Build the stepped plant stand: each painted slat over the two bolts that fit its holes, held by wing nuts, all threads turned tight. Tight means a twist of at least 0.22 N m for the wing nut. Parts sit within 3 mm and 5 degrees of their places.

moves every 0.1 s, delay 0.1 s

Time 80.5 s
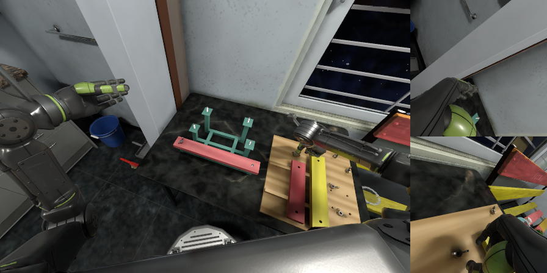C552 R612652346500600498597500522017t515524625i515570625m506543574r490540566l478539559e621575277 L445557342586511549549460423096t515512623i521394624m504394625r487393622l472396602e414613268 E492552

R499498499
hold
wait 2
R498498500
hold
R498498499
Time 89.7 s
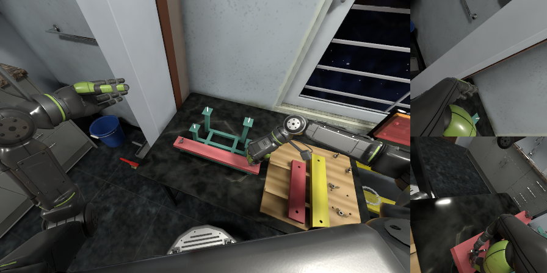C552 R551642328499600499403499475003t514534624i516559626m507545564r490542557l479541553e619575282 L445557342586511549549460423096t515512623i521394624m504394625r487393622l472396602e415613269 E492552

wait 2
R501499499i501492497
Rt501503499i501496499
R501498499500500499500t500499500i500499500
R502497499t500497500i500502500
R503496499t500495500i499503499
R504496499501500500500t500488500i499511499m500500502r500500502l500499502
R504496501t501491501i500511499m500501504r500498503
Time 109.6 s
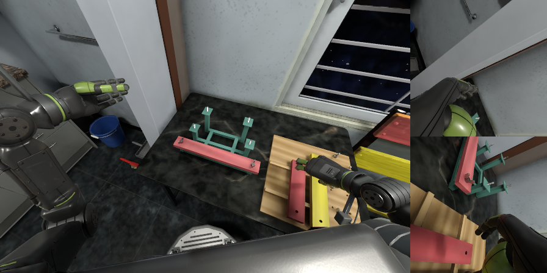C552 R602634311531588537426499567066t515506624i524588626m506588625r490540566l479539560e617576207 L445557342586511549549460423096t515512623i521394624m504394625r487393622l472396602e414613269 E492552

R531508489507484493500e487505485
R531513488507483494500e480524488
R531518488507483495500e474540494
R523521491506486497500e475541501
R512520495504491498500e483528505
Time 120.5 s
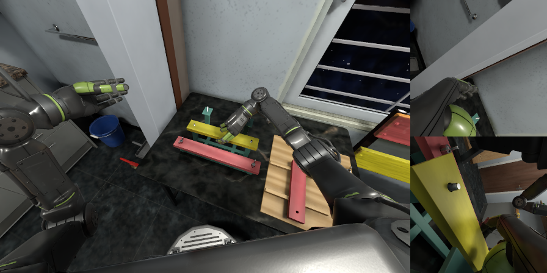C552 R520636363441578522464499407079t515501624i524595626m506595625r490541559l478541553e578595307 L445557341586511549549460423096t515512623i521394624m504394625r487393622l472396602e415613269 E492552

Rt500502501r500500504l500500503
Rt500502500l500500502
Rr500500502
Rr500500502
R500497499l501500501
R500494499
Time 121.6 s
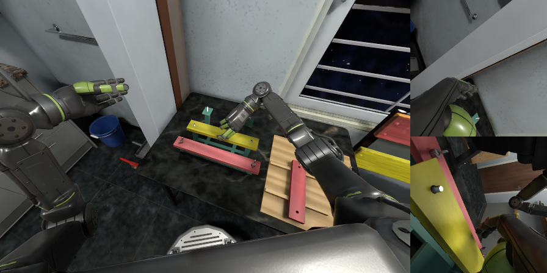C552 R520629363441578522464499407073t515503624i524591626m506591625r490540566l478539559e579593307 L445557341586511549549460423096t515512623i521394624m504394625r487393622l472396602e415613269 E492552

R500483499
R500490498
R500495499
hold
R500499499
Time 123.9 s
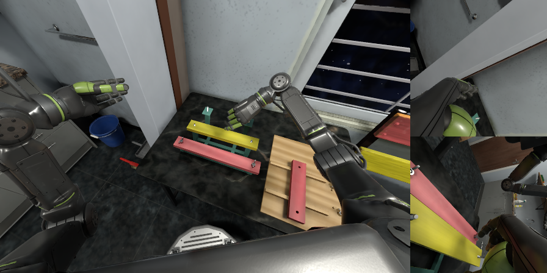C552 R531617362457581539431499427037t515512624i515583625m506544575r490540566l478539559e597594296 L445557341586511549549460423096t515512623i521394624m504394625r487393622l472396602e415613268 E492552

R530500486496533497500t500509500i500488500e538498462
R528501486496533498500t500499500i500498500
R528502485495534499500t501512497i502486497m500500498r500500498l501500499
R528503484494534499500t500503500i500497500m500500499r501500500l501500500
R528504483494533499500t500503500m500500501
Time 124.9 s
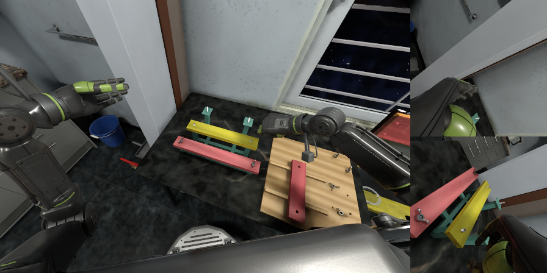C552 R565621347517591537409499542015t515525625i516568625m506543574r490540566l479539559e624583259 L445557342586511549549460423096t515512623i521394624m504394625r487393622l472396602e414613269 E492552

R528508481495534503500e498511473
R528508480496534503500e493518473
R529508480496534504500e489522473
R529509479496534504500
R528510478497533504500
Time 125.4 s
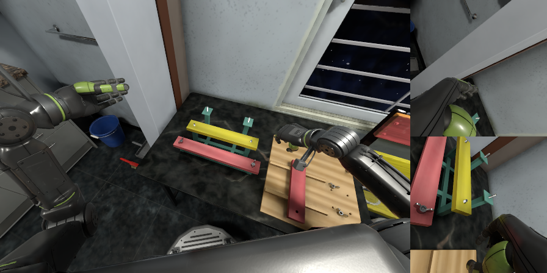C552 R581626336527595516451499587017t515525624i515569625m506544574r490540566l479539559e620592244 L445557342586511549549460423096t515512623i521394624m504394625r487393622l472396602e414613269 E492552

R528510478498533505500
R529510477498534505500
R528510476498533505500
R528511476499533505500
R528512475500533505500
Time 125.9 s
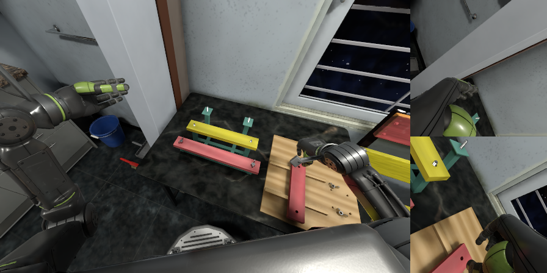C552 R597631324522597498511500599017t515525624i515569625m506544574r490540566l479539559e610603232 L445557342586511549549460423096t515512623i521394624m504394625r487393622l472396602e414613269 E492552

R528512474501533505500
R527513473501533505500
R527513472501533505500
R527514472502533505500
R526514471503532504500e477511487
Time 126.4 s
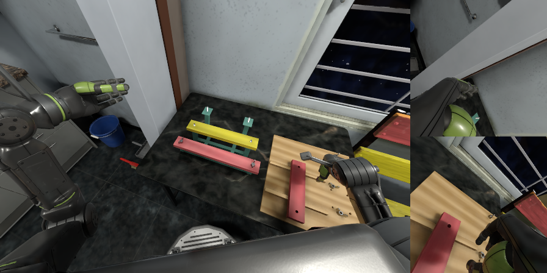C552 R612637310509599491566501575017t515525624i515569625m506544574r490540566l479539559e597611222 L445557342586511549549460423096t515512623i521394624m504394625r487393622l472396602e414613269 E492552

R525514469503532503500e477510488
R525514468503532502500e476510489
R524515467504531502500e475510491
R522516467504529502500e475509491
R518516469504526501500e477507493
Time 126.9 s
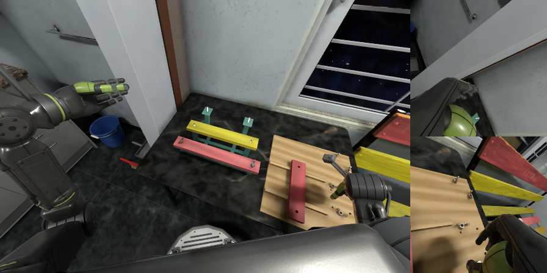C552 R625645293499600496597502525017t515525624i515569625m506544574r490540566l479539559e584616216 L445557342586511549549460423096t515512623i521394624m504394625r487393622l472396602e414613269 E492552

R512515475502519500500
R507512482501511500500
R503505491500505500500
hold
R499499501500500499500
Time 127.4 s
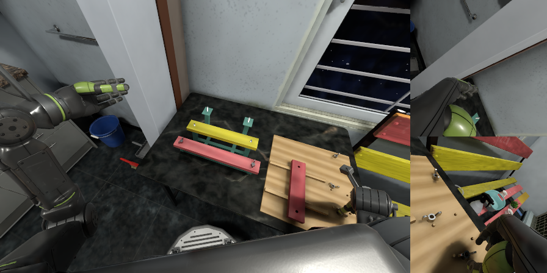C552 R630651284498600499600502500017t515525624i515569625m506544574r490540566l479539559e578618214 L445557342586511549549460423096t515512623i521394624m504394625r487393622l472396602e414613269 E492552

hold
hold
hold
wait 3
R499508501
R499516502e502498497
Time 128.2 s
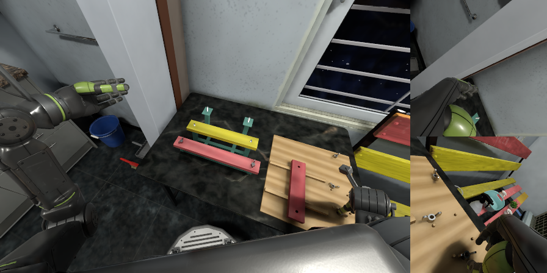C552 R630652284499600500600501501017t515525624i515569625m506544574r490540566l479539559e578618214 L445557342586511549549460423096t515512623i521394624m504394625r487393622l472396602e414613269 E492552

R499518502e508495495
R500515501501501500500e506496496
R499509500
R499503500500500500500
R499500500
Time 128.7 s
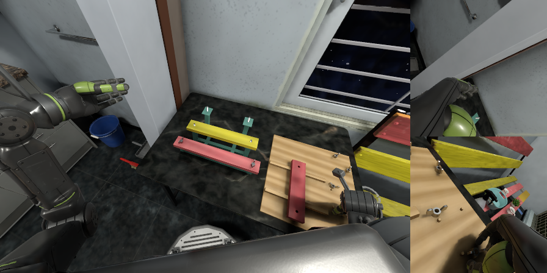C552 R630659285499600500600501500017t515525624i515569625m506544574r490540566l479539559e579617213 L445557342586511549549460423096t515512623i521394624m504394625r487393622l472396602e414613269 E492552

hold
Rt500506500i500496500
R500499500
Ri500496500
Rt500505500i500495500
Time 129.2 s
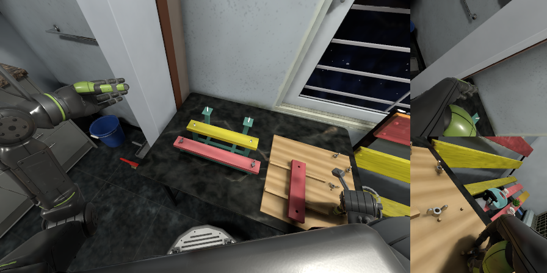C552 R630659285499600500600501500010t515530624i515567625m506543574r490540566l479539559e580617213 L445557342586511549549460423096t515512623i521394624m504394625r487393622l472396602e414613269 E492552

Ri500495500
Rt500504500i501495500
Rt500505500i501495500
Ri501495500
Rt500501500i500498500
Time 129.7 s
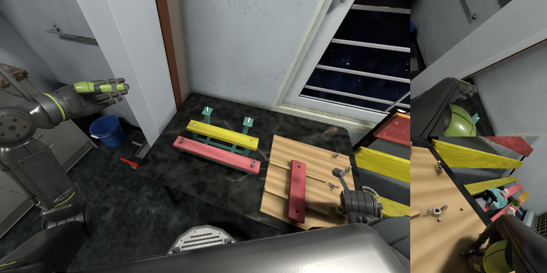C552 R630659285499600500600501500003t515535625i516562626m506543574r490540566l479539559e580617213 L445557342586511549549460423096t515512623i521394624m504394625r487393622l472396602e414613269 E492552

Rt500504498i500494498m500500499r500500499l500500499
Rt501507497i501492497m500500497r500500497l500500497
Rt500508497
Rt500509498i501493498m500500497r500500497
Rm500500497r500500497l501501498
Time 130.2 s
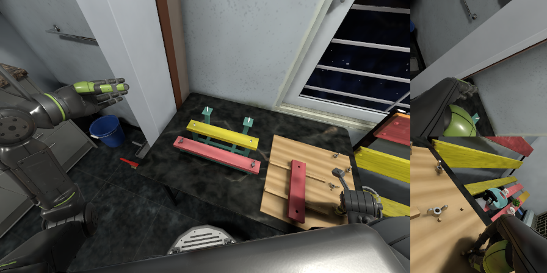C552 R630659285499600500600501500002t515535624i516560625m506544571r490540563l479539557e580617213 L445557342586511549549460423096t515512623i521394624m504394625r487393622l472396602e414613269 E492552

Rm500500497l501501498
R500498499m500500497r500500497l501501498
R500496499i501492498m500500497l500500498
R500494500
R500488500m500500497r500501498l500501498
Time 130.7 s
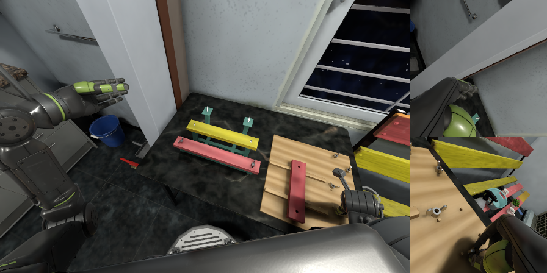C552 R630658285499600500600501500002t515536625i515561626m506544567r490540559l479540554e580616213 L445557342586511549549460423096t515512623i521394624m504394625r487393622l472396602e414613269 E492552

R498482502500499500500
R490477513500494500500
R481476526500488500500
R473477534500482500500m500501499r500502499e516499514
R467480536500479500500e517498515
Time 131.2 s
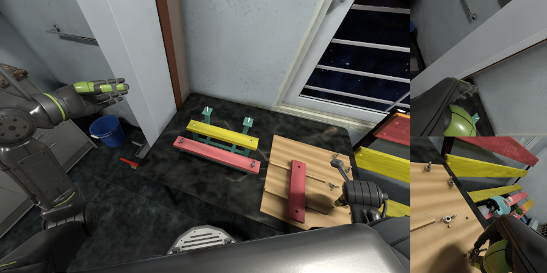C552 R623647294499600500599501516002t515536625i515561626m507544565r490541558l479541552e585616217 L445557342586511549549460423096t515512623i521394624m504394625r487393622l472396602e414613269 E492552

R463481536500477500500e516499517
R463482535501476500500e515500519
R462483534501476500500e515500521
R461484533500476500500e514499524
R460485533500475500500e514498527
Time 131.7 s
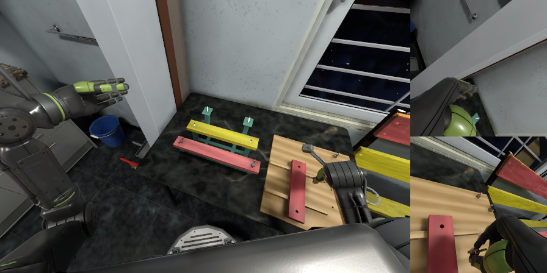C552 R603638313500600499582501557002t515536625i515561626m507545564r490543557l479541552e593616228 L445557342586511549549460423096t515512623i521394624m504394625r487393622l472396602e414613269 E492552

R461485532500474500500
R460486530500474501500
R459486530501474501500
R459486529501475501500
R459486529501475500500
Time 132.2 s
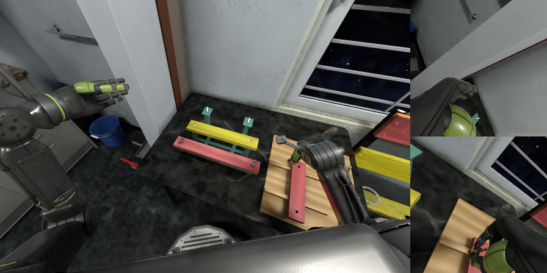C552 R581631330500600499546501589002t515536625i515561626m507545564r490543557l479541552e599615245 L445557342586511549549460423096t515512623i521394624m504394625r487393622l472396602e414613269 E492552

R459487528501474500500
R458487528500473501500
R458487527500473501500
R458488526501474501500
R458488525501474501500
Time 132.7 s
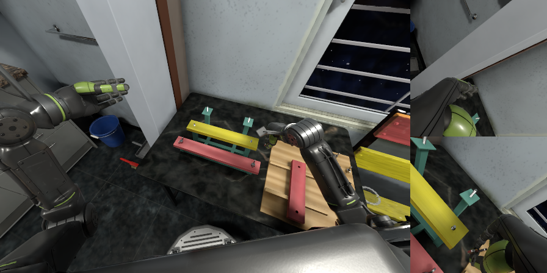C552 R559625345500600499499501600002t515536625i515561626m507545564r490543557l479541552e598612266 L445557342586511549549460423096t515512623i521394624m504394625r487393622l472396602e414613269 E492552

R457488525500473501500
R456489525500473501500
R456489524501473501500
R456489523501472501500
R455490522501472501500
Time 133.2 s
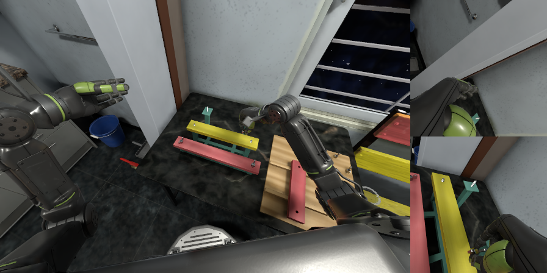C552 R536620358500600499450501587002t515536625i515561626m507545564r490543557l479541552e590608287 L445557342586511549549460423096t515512623i521394624m504394625r487393622l472396602e415613269 E492552

R455491522501472501500
R455492521500472501500
R454492519500472501500
R453493518501472501500
R454495516501472500500
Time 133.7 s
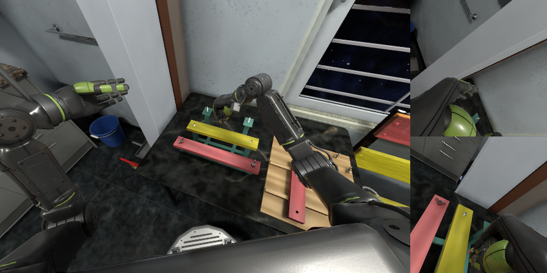C552 R512616369500600499413500549002t515536625i515561626m507545564r490543557l479541552e574599305 L445557341586511549549460423096t515512623i521394624m504394625r487393622l472396602e415613268 E492552

R454497514500472500500
R455501511500472500500
R459505507501474501500
R470511501501481501500
R483514498501489500500
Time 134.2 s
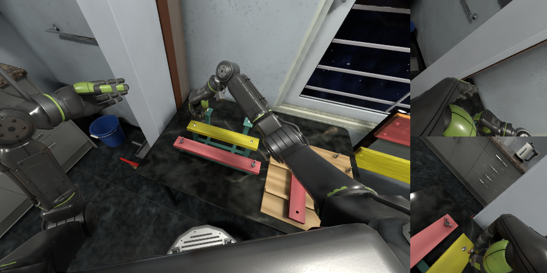C552 R490619374500600499400500504002t515536625i515561626m507545564r490543557l479541552e554587316 L445557341586511549549460423096t515512623i521394624m504394625r487393622l472396602e415613268 E492552

R493510497
hold
hold
hold
hold
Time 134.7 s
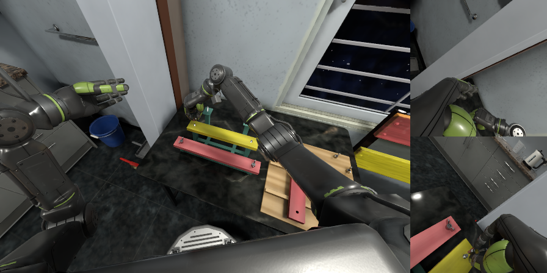C552 R488621374500600500400500501002t515536625i515561626m507545564r490543557l479541552e551588316 L445557341586511549549460423096t515512623i521394624m504394625r487393622l472396602e415613268 E492552

hold
R502498498
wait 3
R501500499
R501502499
R501504499
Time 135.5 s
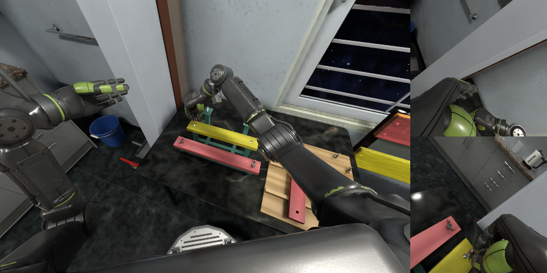C552 R488621374500600500400500501002t515536625i515561626m507545564r490543557l479541552e552588316 L445557341586511549549460423096t515512623i521394624m504394625r487393622l472396602e415613268 E492552

R501504499
R500504499
R500504500500500501500
R501504500
R501504499
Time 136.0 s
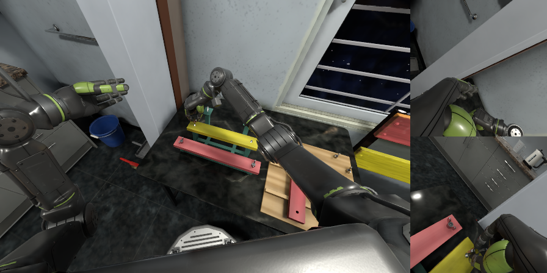C552 R488624374499600500400499501002t515536625i515561626m507545564r490543557l479541552e552589315 L445557341586511549549460423096t515512623i521394624m504394625r487393622l472396602e415613268 E492552

R500504499
R500504499
R501504499
R501504499
R501504499
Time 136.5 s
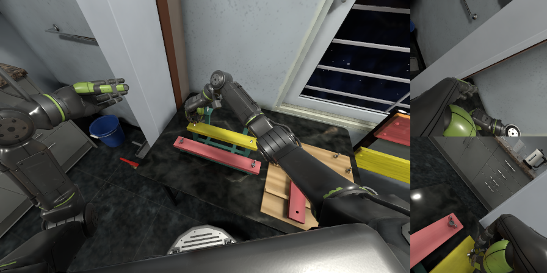C552 R488627374499600499400499501002t515536625i515561626m507545564r490543557l479541552e551590315 L445557341586511549549460423096t515512623i521394624m504394625r487393622l472396602e415613268 E492552

R500504499
R500504499
R501504499
R501503498
R501502498
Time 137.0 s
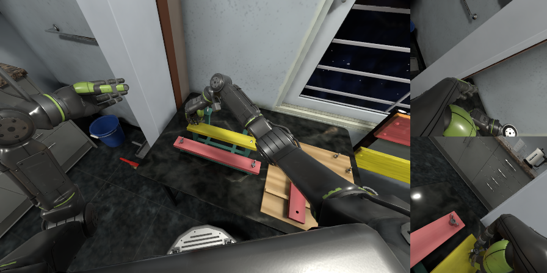C552 R488630374499600499400499501002t515536625i515561626m507545564r490543557l479541552e551590314 L445557341586511549549460423096t515512623i521394624m504394625r487393622l472396602e415613268 E492552

R501503499
hold
R501498499
hold
hold
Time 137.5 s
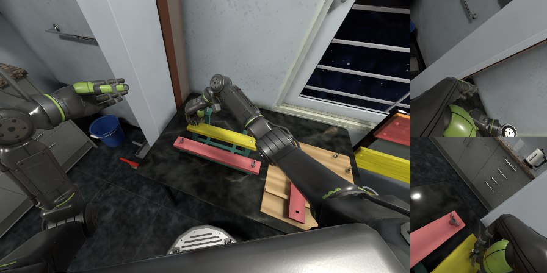C552 R488630374499600500400499501002t515536625i515561626m507545564r490543557l479541552e551590315 L445557341586511549549460423096t515512623i521394624m504394625r487393622l472396602e415613269 E492552

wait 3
Rt501504499i501496499
R502498499t500499500i500499500
R503497498t500498500i500502500
R503496498t500496500i500504500
R504496498500500499500t500489500i500509499m500500502r500500502l500499502
